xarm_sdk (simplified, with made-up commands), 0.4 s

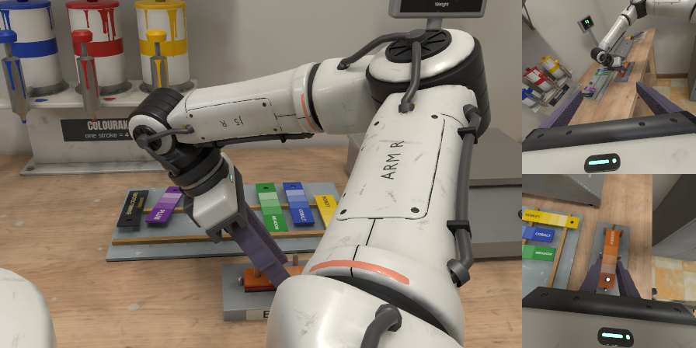R 460 -385 47, -12 -53 -84, -98 22 0, 35. L 362 15 279, 39 -84 -38, -91 -29 -30, 128. Camera -45 -192 458, 85 -28 -44, -31 -95 1
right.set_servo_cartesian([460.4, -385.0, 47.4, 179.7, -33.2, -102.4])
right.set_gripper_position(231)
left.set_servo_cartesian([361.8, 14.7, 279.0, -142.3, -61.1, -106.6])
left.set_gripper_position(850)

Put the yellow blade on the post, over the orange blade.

right.set_servo_cartesian([460.7, -384.9, 46.5, 179.8, -33.1, -102.5])
right.set_gripper_position(331)
left.set_servo_cartesian([361.7, 14.8, 279.1, -142.2, -61.1, -106.7])
